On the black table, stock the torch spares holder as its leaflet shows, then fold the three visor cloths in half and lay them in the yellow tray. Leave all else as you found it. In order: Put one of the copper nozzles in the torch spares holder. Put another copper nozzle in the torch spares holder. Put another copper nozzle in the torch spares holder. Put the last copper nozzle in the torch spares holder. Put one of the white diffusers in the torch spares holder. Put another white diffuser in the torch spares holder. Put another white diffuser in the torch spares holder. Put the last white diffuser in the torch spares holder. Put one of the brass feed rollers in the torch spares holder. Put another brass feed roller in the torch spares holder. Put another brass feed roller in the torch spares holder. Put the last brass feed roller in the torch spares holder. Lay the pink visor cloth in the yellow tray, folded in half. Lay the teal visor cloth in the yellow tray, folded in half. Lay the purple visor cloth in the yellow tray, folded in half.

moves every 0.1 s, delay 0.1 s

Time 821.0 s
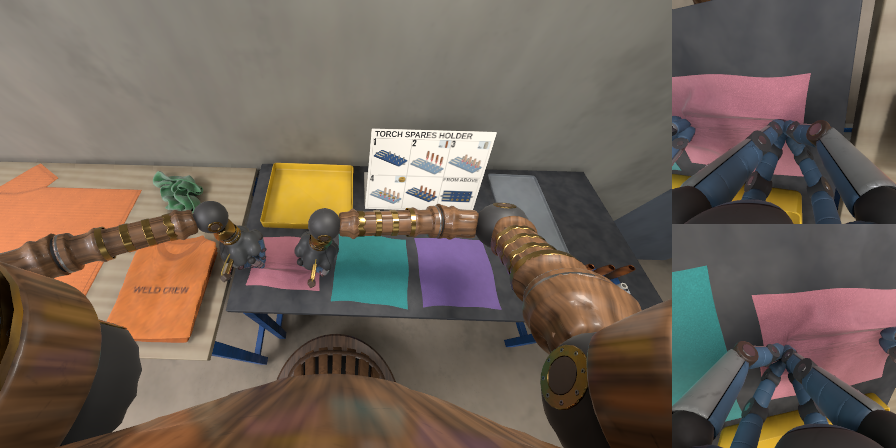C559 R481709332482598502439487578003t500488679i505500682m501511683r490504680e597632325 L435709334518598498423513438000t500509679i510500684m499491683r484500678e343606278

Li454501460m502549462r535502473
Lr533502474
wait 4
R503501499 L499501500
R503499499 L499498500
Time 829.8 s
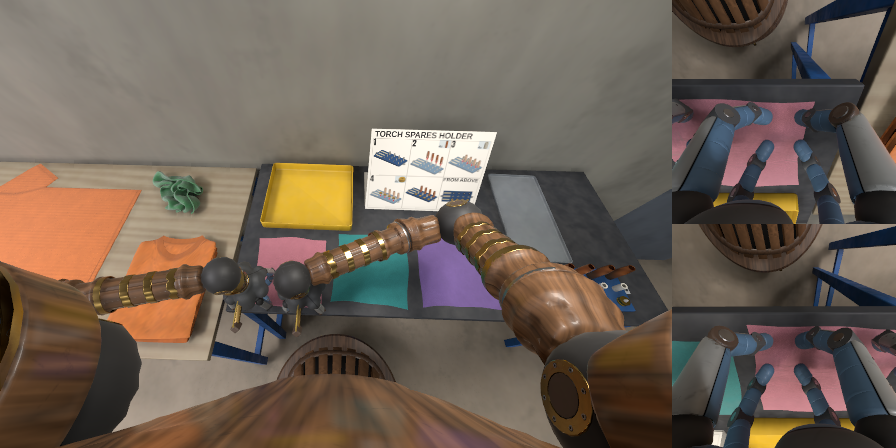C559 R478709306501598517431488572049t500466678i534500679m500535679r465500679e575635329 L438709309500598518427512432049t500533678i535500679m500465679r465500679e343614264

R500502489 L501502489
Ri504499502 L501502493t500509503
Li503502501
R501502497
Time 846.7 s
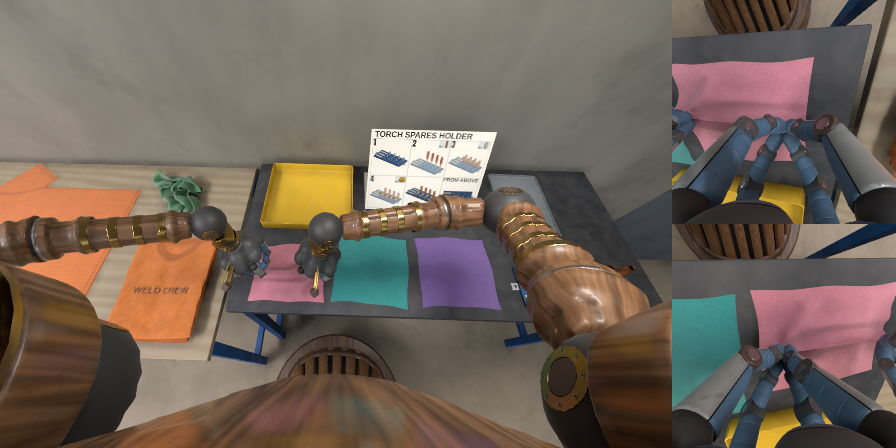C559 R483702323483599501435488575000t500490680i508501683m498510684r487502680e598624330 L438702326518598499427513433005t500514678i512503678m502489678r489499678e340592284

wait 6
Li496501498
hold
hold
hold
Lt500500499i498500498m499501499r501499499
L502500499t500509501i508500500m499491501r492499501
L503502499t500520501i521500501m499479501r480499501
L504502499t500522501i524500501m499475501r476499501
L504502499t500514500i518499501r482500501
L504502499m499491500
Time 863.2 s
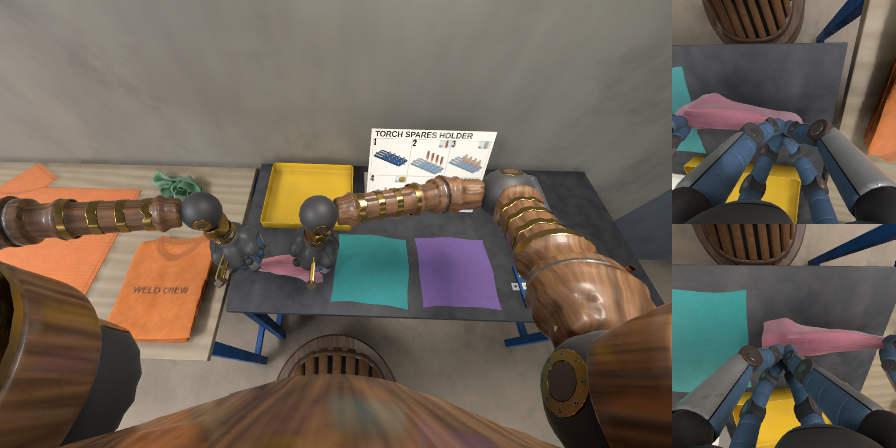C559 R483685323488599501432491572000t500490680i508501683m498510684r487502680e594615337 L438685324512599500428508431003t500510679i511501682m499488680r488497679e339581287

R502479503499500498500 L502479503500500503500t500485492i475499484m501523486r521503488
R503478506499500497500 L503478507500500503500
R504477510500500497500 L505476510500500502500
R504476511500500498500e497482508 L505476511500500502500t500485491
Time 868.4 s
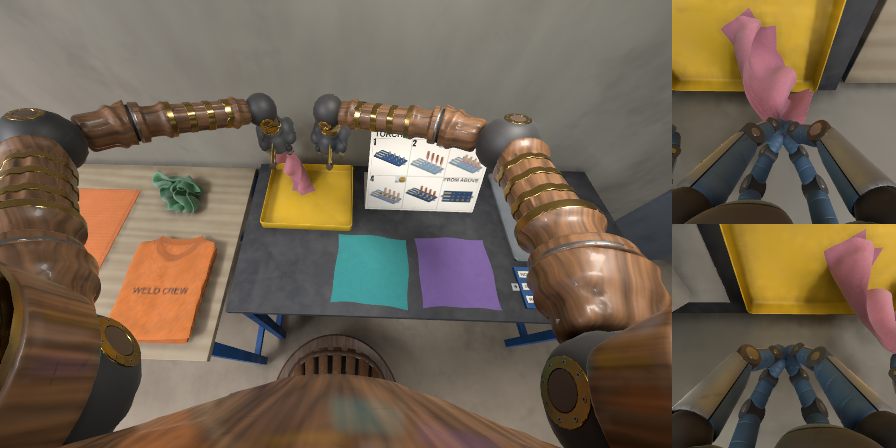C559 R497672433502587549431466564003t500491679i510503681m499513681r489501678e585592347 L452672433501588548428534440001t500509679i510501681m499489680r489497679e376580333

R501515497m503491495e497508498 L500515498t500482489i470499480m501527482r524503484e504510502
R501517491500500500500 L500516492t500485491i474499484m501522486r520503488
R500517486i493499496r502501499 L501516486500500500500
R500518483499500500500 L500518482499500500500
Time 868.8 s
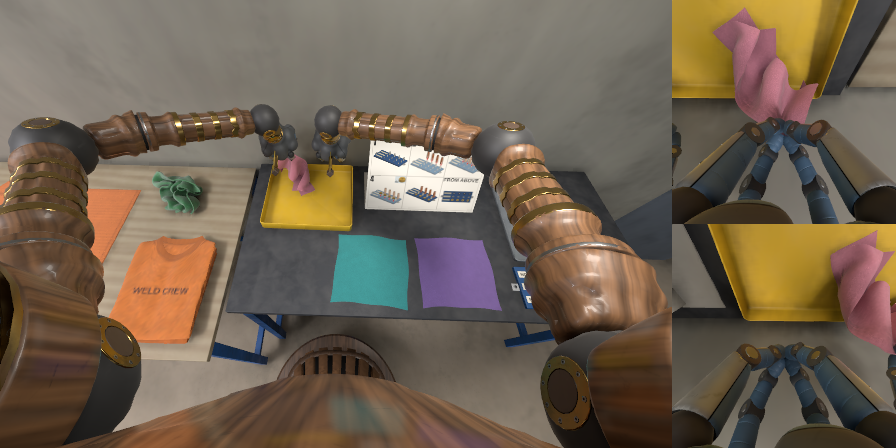C559 R497679432501587550431465563003t500490679i511503681m499513681r488502678e585595346 L452680433502587549428535441002t500510680i511502682m499488680r488497679e376585333

R501518481499500500500i494498496 L500519481
R500519479498500500500m502492496 L501519480499500500500e500511497
R500520478 L501519478498500500500
R501519478498500501500t500503497e501511496 L500518477498500500500
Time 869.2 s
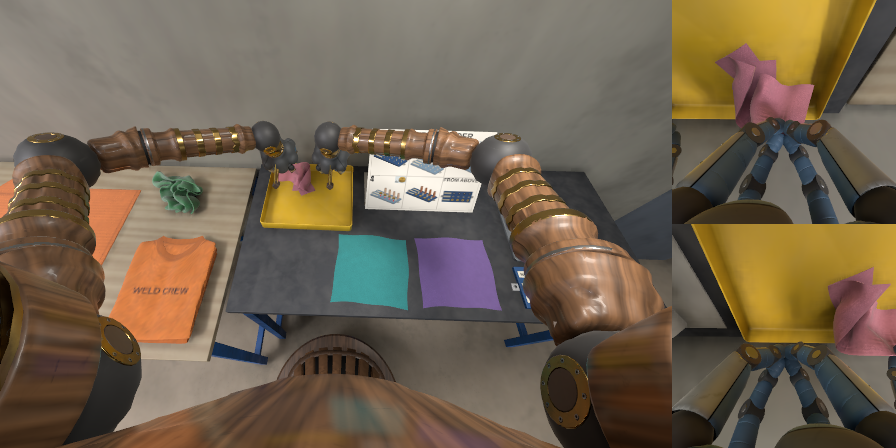C559 R496688424502588548431467564002t500490679i511502680m499513681r488502678e586601344 L452688425502588548428534440002t500510680i511502682m499488680r488497679e374590330

R500518477e502510496 L500517477498500500500
R500515479499500500500e501510496 L500516479498500501500
R500514480498500500500t500504498e499509497 L501515481
R501513482 L500513482498500500500
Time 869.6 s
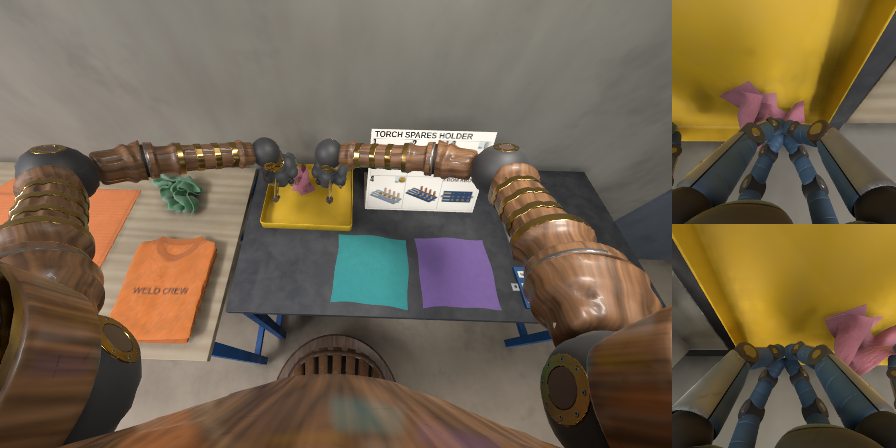C559 R496696415501589546431467564003t500490678i511502680m499512681r488501678e588605342 L452696416501589546428532439002t500510680i511502682m499488680r488497679e372594327

R501512483498500500500i494498496m501493495 L500512483
R500512483 L500511483498500500500
R501511485499500500500m501493496 L501510484
R501509486499500500500i495498497 L500509486
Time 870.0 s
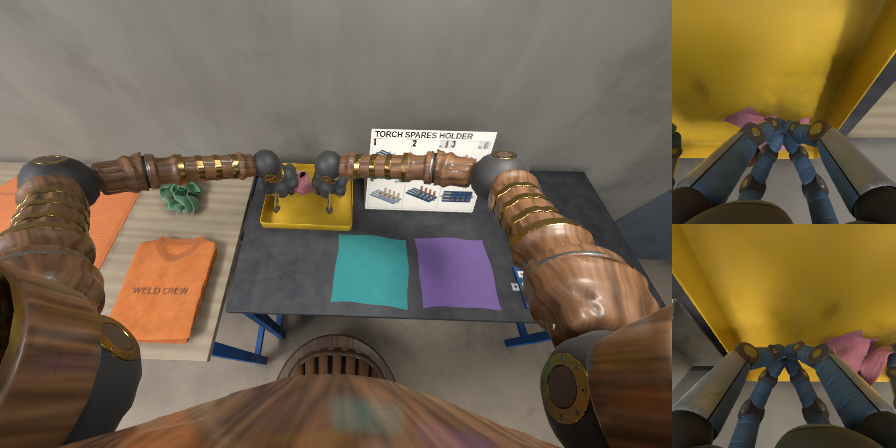C559 R496702408501590544431469565003t500490679i511502679m499512680r488501678e589609341 L452702409502590543428531438002t500510680i511502682m499488680r488497679e371598325

R501506490499500500500m501494497r502501498 L500506489
R500503493t500498500i501498500m501500499r496501501 L501503493499500500500
R501501496t500501500i499498500m500499499r499501501
Rr498501501
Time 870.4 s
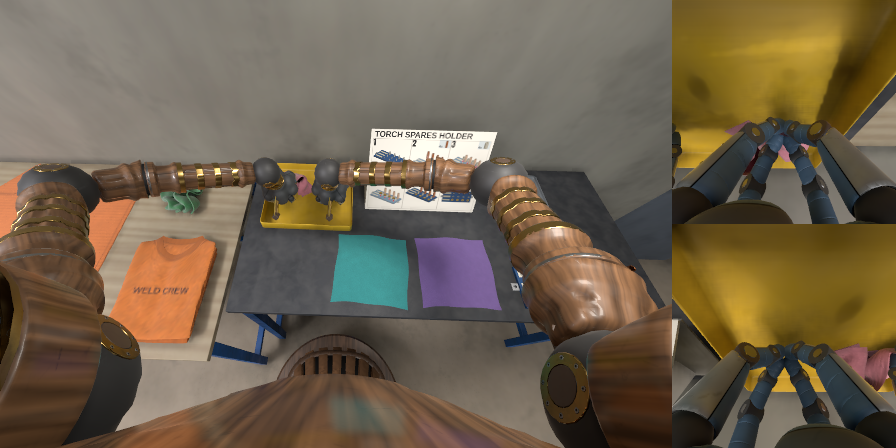C559 R496705404501590543431470566004t500489679i512501680m499513680r487501678e590612340 L452705405502590543428530438002t500510680i511502682m499488680r488497679e370600323

Rt500502499m501498499 L501499499
Rt500502499r501500500
R500499499
Rm501502500r501501500
Rt500493500i506498499m501505500r497501500
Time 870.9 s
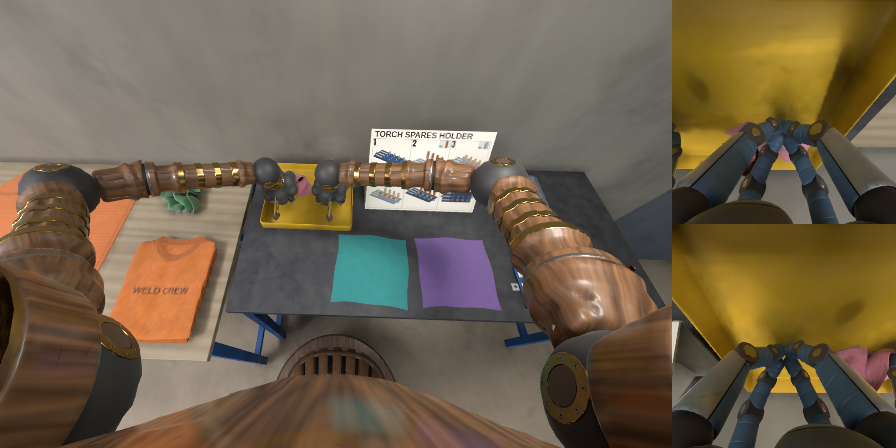C559 R496705403501590543431470566004t500489679i512501680m500513680r485502679e590612339 L452706404502591542428530438002t500510680i511502682m499488680r488497679e370600323

R501495498499500500500t500488500i511498499m501510500r491501500 L501496499e503495505
R501490497t500483500i516499499m500514500r487500500 L502491500499500500500
R501483496498500500500t500483500i518500500m500516500r484499500e502490504 L502484501498500501500
R501477494497500500500t500485500i516500500m500516500r484499500e502487505 L502478502497500501500
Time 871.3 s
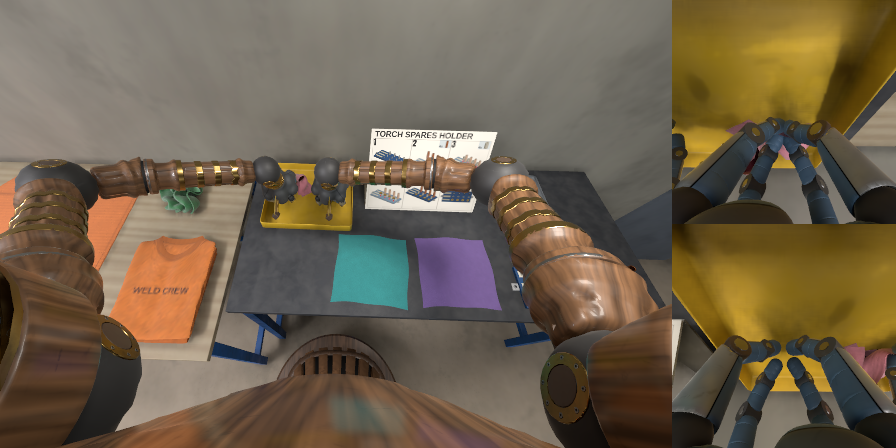C559 R496703403501591541431471566029t500475679i524499679m501524679r477502679e590609340 L452703405502591541428529438002t500510680i511502682m499488680r488497679e370597324

R501473492496500500500t500491500m500510500r489499500e503486505 L502473503496500500500
R501471490496500500500t500496500r495499500e504486504 L502469504496500500500
R501470490496500500500t500500499i501501500e504486504 L503465504496500500500
R502473489496500500500t500501500e503487504 L503464504495500500500t500482489i470498480m501527483r524503484
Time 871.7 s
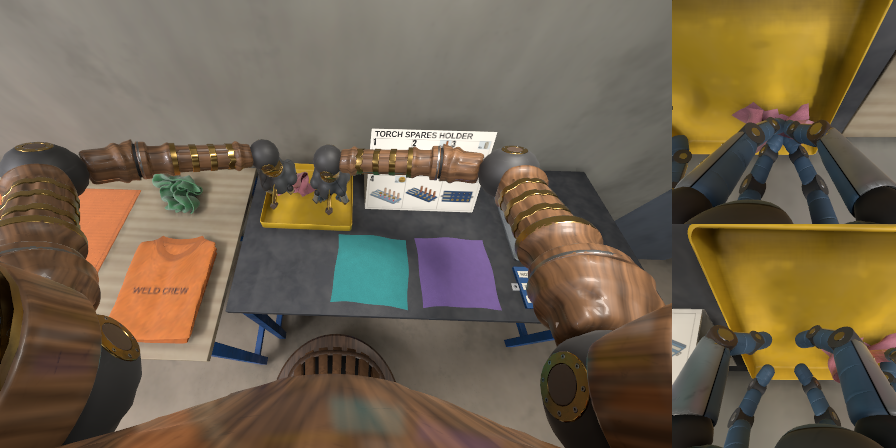C559 R496693400501593537431474567053t500463679i536499679m501536679r464501679e592605342 L452693406501593537428526436002t500510680i511502682m499488680r488497679e370590327

R502477489496501500500m499499499 L503464504494500501500t500483490i472499482m501525484r522503486
R502481489496500500500 L503464504495500501500t500480488i468499478m501529481r526503483
R503487487496500501500i499500500 L502466502495500500500t500478485i464499474m501532477r530503479
R503490485496500502500t500501500r501499500 L501468501495500500500t500475483i460499470m501536473r533503475e503481505
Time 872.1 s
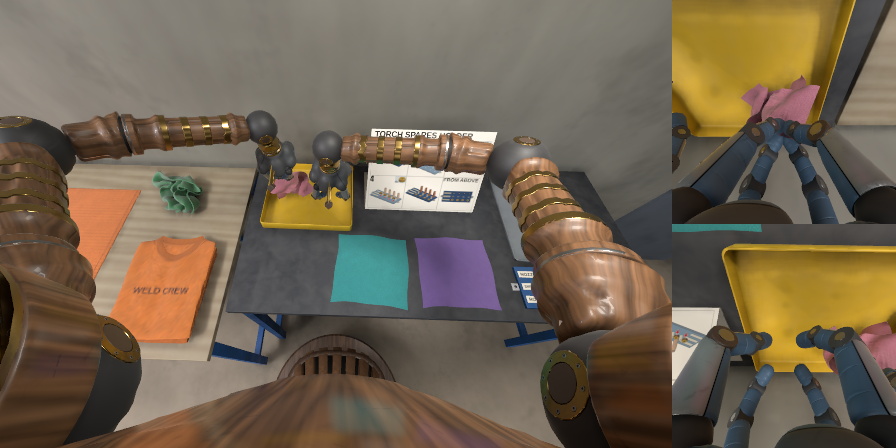C559 R497682394501595531431478569051t500464679i536500679m500535679r464501679e596600342 L453676408501596529427521434002t500510680i511501682m499488680r488497679e371577330

R503491482496499503500i499500500 L501469500496500500500t500473480i457499466m501539469r537503471e505482506
R504492480496499504500 L501470499496500501500t500474482i458499468m501538471r535503473e506483506
R505493478495499506500 L501470497495500500500t500473481i457499466m501539470r536503472e505484505
R506493476495499507500 L502469495495500500500t500471479i454499462m501542466r539503468
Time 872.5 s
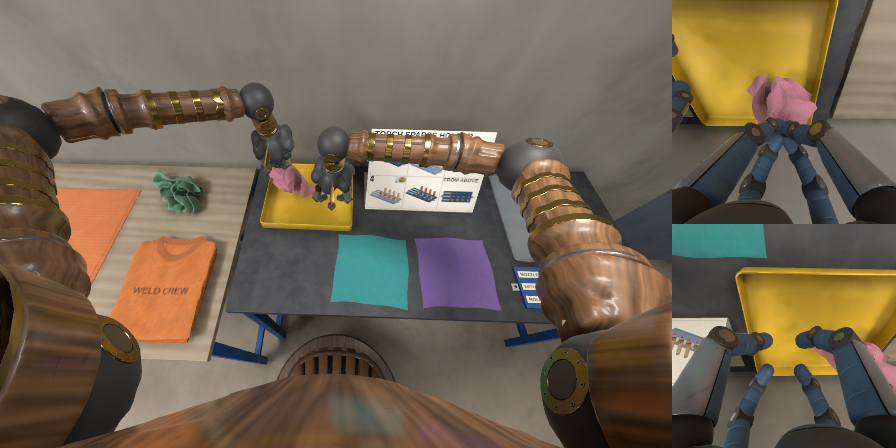C559 R497679388496596526431478569050t500465679i535500679m500535678r465500679e600600341 L453665408501597524427517433001t500509679i510501682m499488680r489497679e371571331

R506494475495498508500e522508488 L502469494496500500500t500473481i457499466m501539470r536503472
R505494474495498508500 L502468493496500500500t500471479i454499462m501542466r539503468
R506495474496498508500 L501471491495500501500
R506496475496498509500 L501472491495500501500e506485504
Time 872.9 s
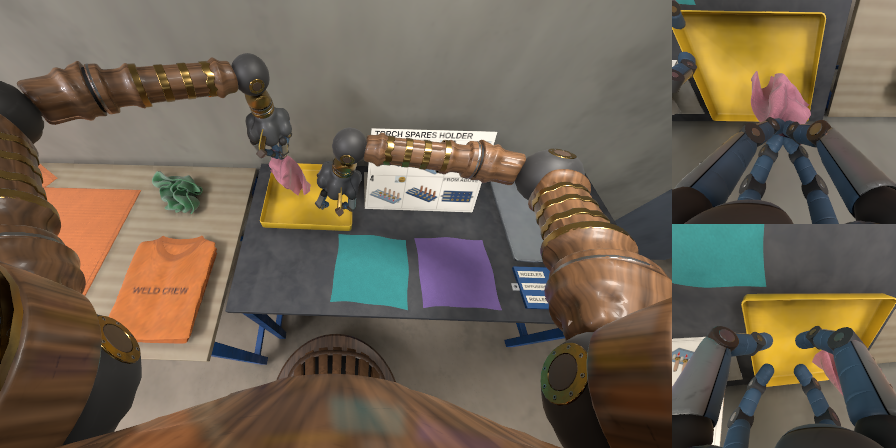C559 R499676377485597519432476569050t500465679i535500679m500535678r465500679e610603335 L454651406501598517427513432001t500509679i510501682m499488680r489496679e371563331

R506497477496498510500 L502475491496500500500e505486503
R505498479496499510500 L502478490497500500500
R505498481497499510500 L501483488497500500500
R504499483497498510500 L501487487497500500500t500476483i460499470m501536473r533504475
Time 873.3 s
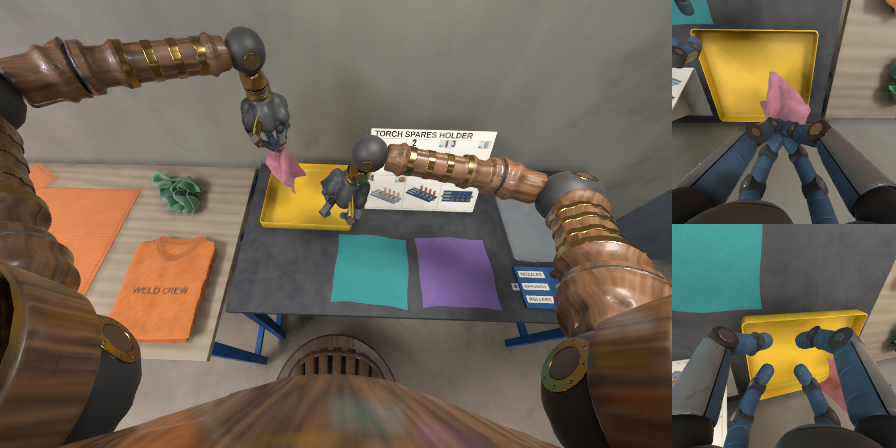C559 R501675367471595514435470569050t500465679i535500679m500535678r465500679e621609326 L454640402501599512427509432001t500509679i510501682m499488680r489496679e371557331

R504501485498499510500 L502491485497500500500t500480487i466499476m501531479r528504481
R504502486498499510500e517514475 L501494482497500501500t500485491i474499483m501523485r520504487
R503503487498499512500e517516472 L501495477497500501500i474499484m501523486r520504488
R503504488498499514500 L502495472498500500500
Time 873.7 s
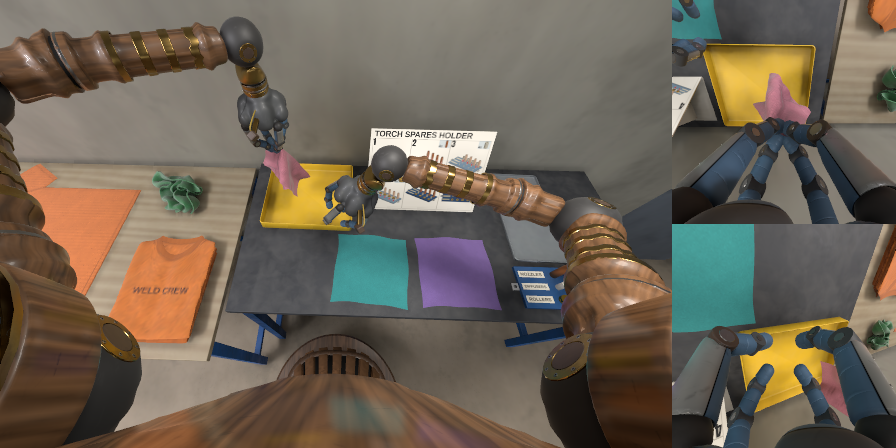C559 R502675360457590510438463569050t500465679i535500679m500535678r465500679e629616315 L454636395500600508427506431002t500509679i511501682m499488680r488496679e369554329

R503506487498499515500 L502495468498500500500t500484490i472499482m501525484r522504486e494496494
R503506487499499515500 L501495466497500500500e493495493
R503507488499499515500 L501495463e492497492
R502508489498499515500 L500496462498500500500t500481488i468499478m501529480r526504482e491498491
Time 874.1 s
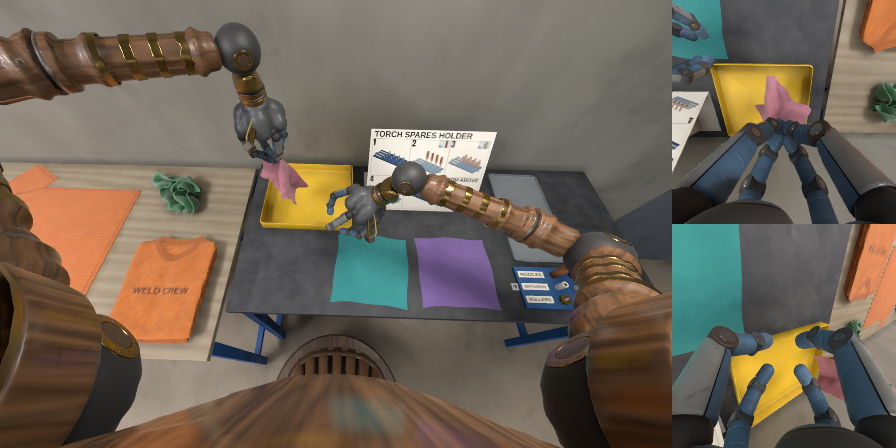C559 R502677355436577507448450569050t500465679i535500679m500535678r465500679e637629295 L455634380500600505427503431002t500509679i511501682m499488680r488496679e364552324

R502508490498499515500 L500497463497500500500t500478486i464499474m501533477r530504479e492497492
R501508491498499514500 L500497464t500475483i461499470m501536473r534504475
R501508492498500513500 L501497466498500500500t500473481i457499466m501540469r537504471
R501508492499500512500 L501498468498500500500t500471479i454499462m501543465r540504468
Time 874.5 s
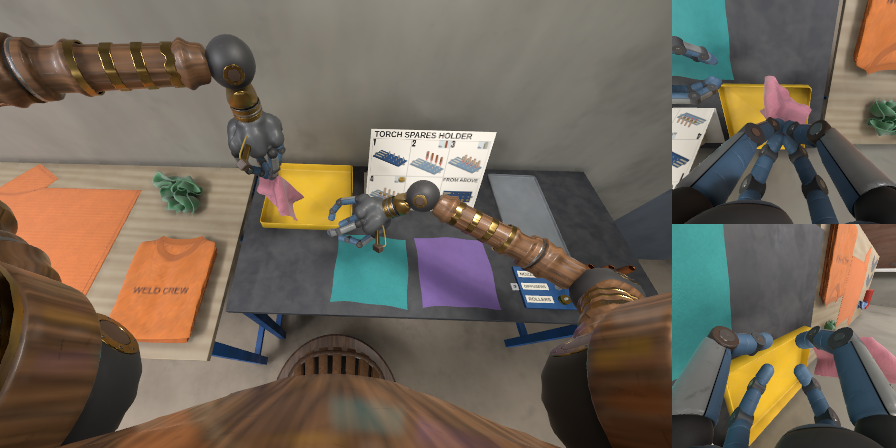C559 R502680352422563504457443570050t500465679i535500679m500535678r465500679e639635284 L455633366500600503427502431002t500509679i510501682m499488680r489496679e361550321

R501506493499499510500 L501498472498500500500
R500504494499499508500 L500498477t500473481i457499466m501540469r537504471e497498496
R500504496499500506500 L500499484t500476483i460499470m501536473r533504475e500495498
R500502498499500504500 L500499489t500478486i464499474m501533477r530504479e500498499
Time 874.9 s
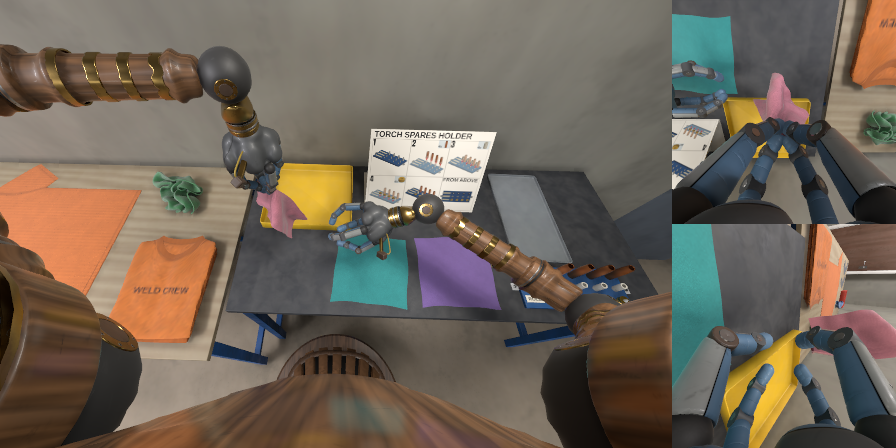C559 R502683349414550503466438571050t500465679i535500679m500535678r465500679e637642274 L455632355500600501427501431001t500509679i510501682m499488680r489496679e358550318

L500499494499500500500t500484490i472499482m501525484r522504486
Lt500485492i474499484m501523486r520504488
R500500499 L500500499499500500500
Lt500485491
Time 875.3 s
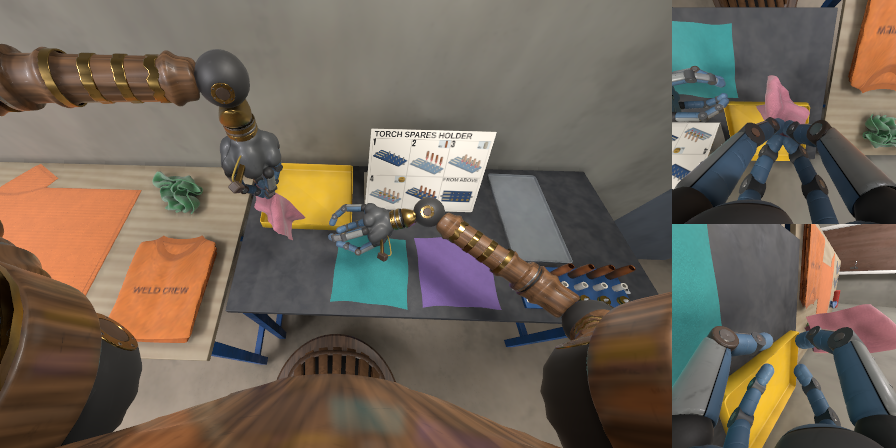C559 R502683349412547502469438572050t500465679i535500679m500535678r465500679e636644272 L455632352500600500427500431002t500509679i511501682m499488680r488496679e358549317

Li473499484r521504487
hold
R500499498
hold
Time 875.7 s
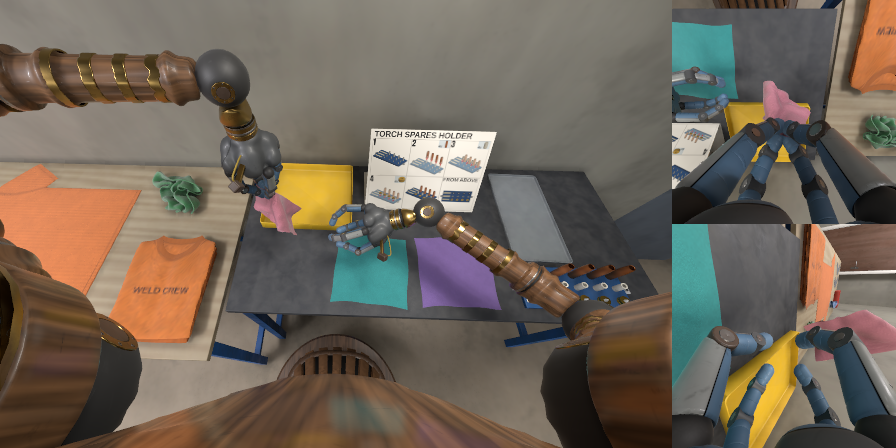C559 R502683349412547502468438572050t500465679i535500679m500535678r465500679e636644272 L455632352500600500428500431003t500509679i511501682m499487681r488496679e358549318

hold
hold
hold
hold
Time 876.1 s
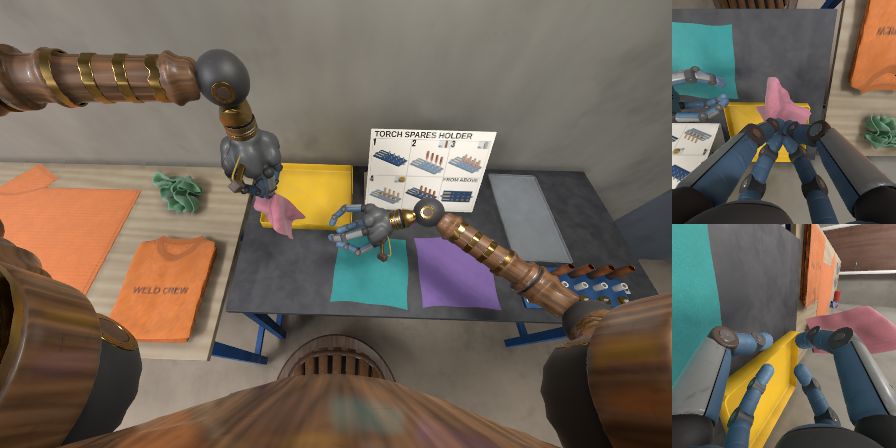C559 R502683348412547502468438572050t500465679i535500679m500535678r465500679e636644271 L455632352500600500428500431003t500509680i511501682m499487681r488496679e358549318

hold
hold
hold
hold
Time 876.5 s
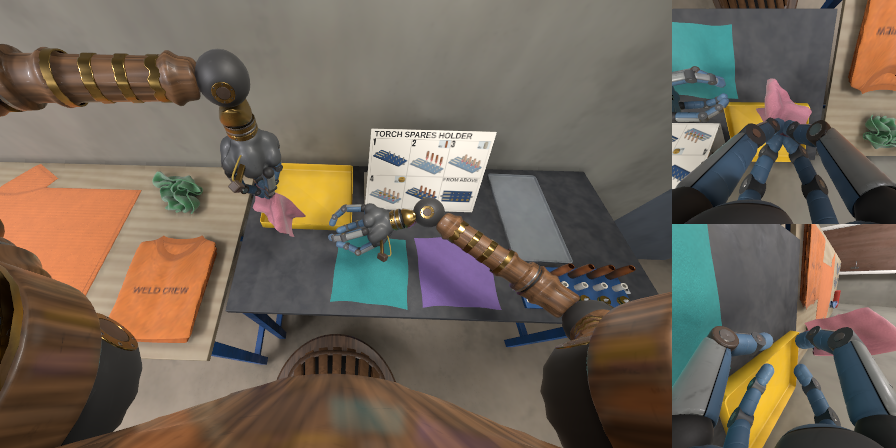C559 R502683348412547502468438572050t500465679i535500679m500535678r465500679e636644271 L455632352500600500428500431003t500509680i511501682m499487681r488496679e358549318

hold
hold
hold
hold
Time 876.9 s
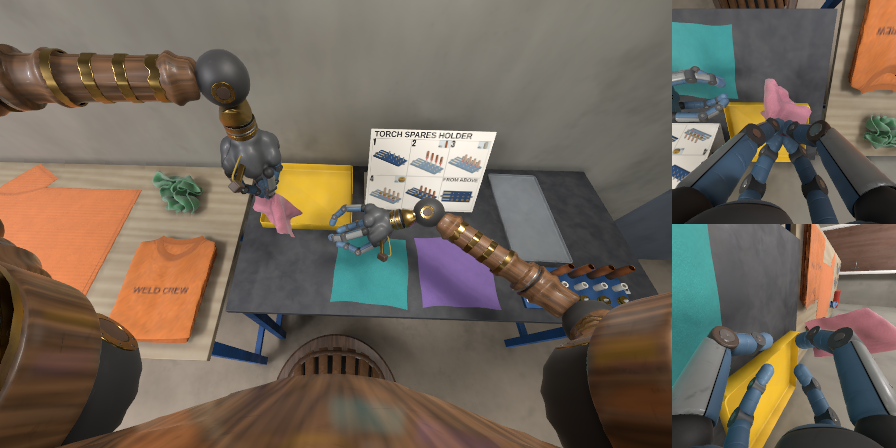C559 R502683348412547502468438572050t500465679i535500679m500535678r465500679e636644271 L455632352500600500428500431003t500509680i511501682m499487681r488496679e358549318

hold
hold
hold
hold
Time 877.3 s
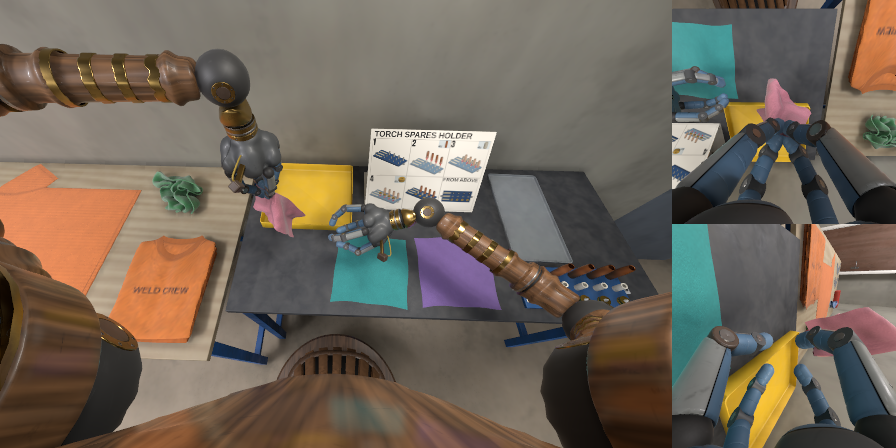C559 R502683348412547502468438572050t500465679i535500679m500535678r465500679e636644271 L455632352500600500428500431003t500509680i511501682m499487681r488496679e358549318

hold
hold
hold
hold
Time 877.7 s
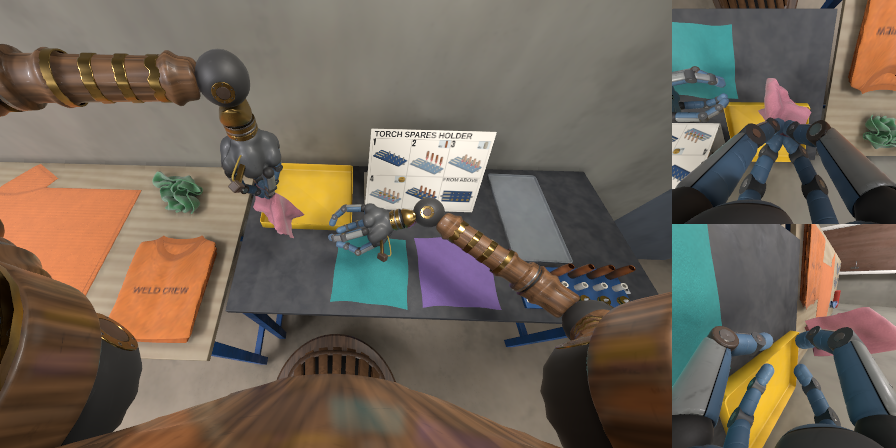C559 R502683348412547502468438572050t500465679i535500679m500535678r465500679e636644271 L455632352500600500428500431003t500509680i511501682m499487681r488496679e358549318

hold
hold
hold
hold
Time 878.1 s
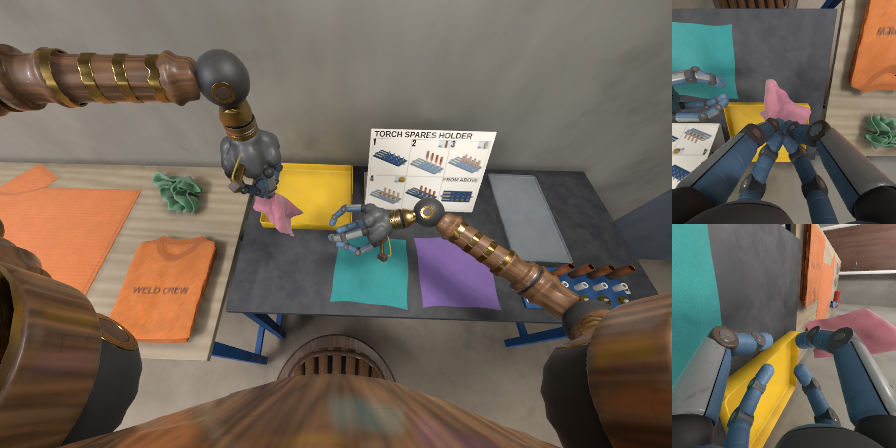C559 R502683348412547502468438572050t500465679i535500679m500535678r465500679e636644271 L455632352500600500428500431003t500509680i511501682m499487681r488496679e358549318

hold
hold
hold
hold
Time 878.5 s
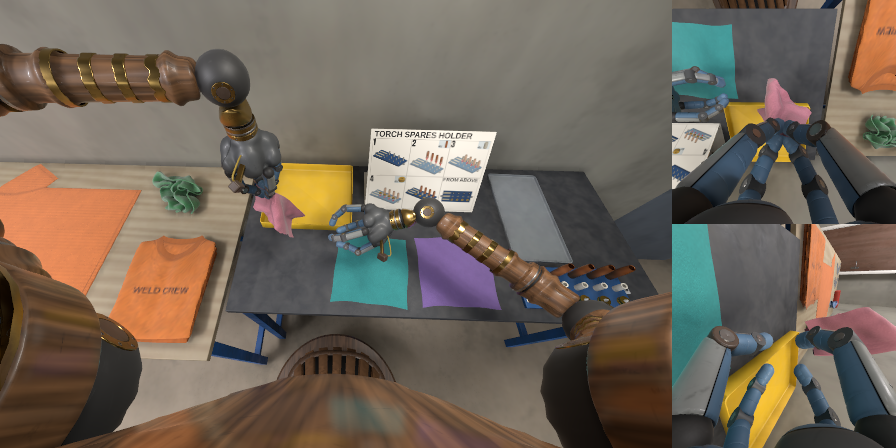C559 R502683348412547502468438572050t500465679i535500679m500535678r465500679e636644271 L455632352500600500428500431003t500509680i511501682m499487681r488496679e358549318

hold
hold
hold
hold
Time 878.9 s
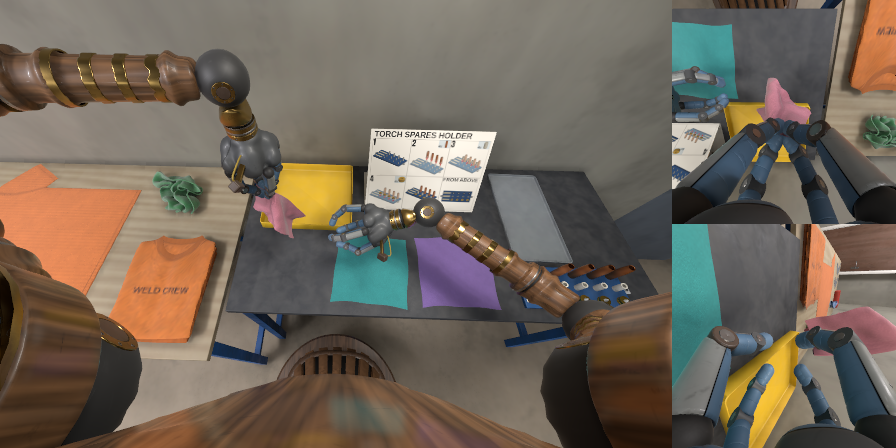C559 R502683348412547502468438572050t500465679i535500679m500535678r465500679e636644271 L455632352500600500428500431003t500509680i511501682m499487681r488496679e358549318

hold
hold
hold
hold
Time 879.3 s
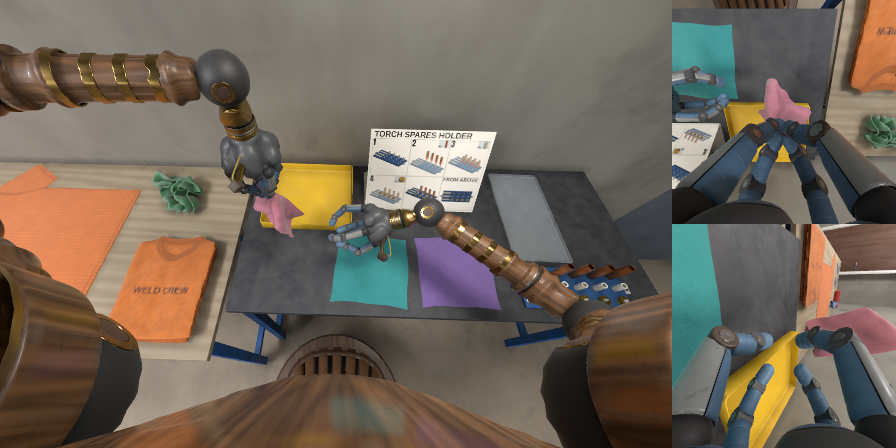C559 R502683348412547502468438572050t500465679i535500679m500535678r465500679e636644271 L455632352500600500428500431003t500509680i511501682m499487681r488496679e358549318

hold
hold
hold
R497496501502499501500
R493493505503498502500
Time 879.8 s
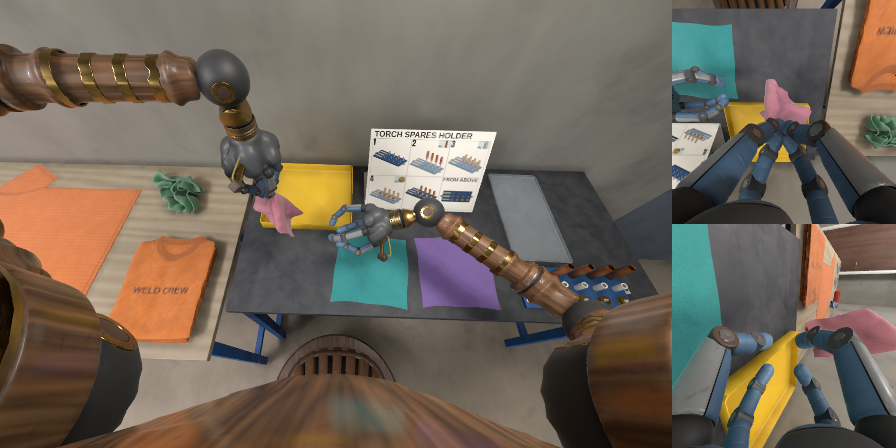C559 R501683349412547502468437571050t500465679i535500679m500535678r465500679e636644272 L455632352500600500428500431003t500509680i511501682m499487681r488496679e358549318

R488488510505496502500
R483484514507495503500
R479481517508495503500e485501526
R477480518509494503500e484500528 L500499499
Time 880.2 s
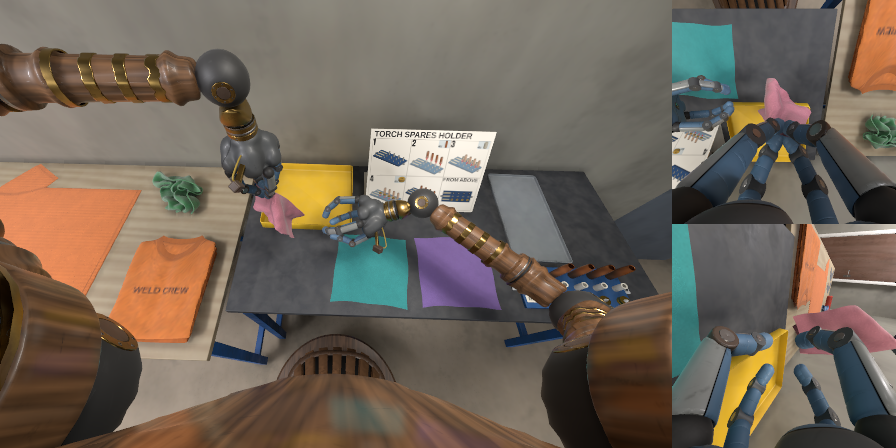C559 R494676355410543500466429562050t500465679i535500679m500535678r465500679e631645280 L455632352500600500428500431003t500509680i511501682m499487681r488496679e358549318

R476480517509494504500e482501527
R476482515507495504500
R478486511506497503500
R480491507504498502500
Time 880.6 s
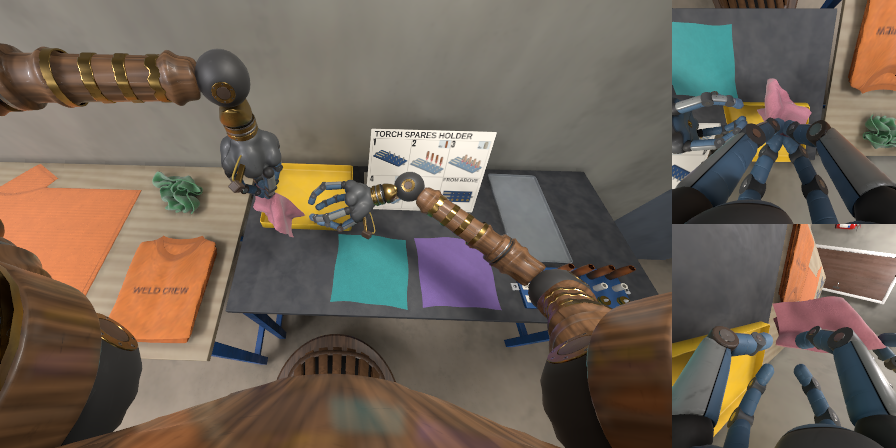C559 R485669361408539497465422552050t500465679i535500679m500535678r465500679e625645289 L455632352500600500428500431003t500509680i511501682m499487681r488496679e358549317

R482496503
R483501500
R482505498
R482507498e489503507
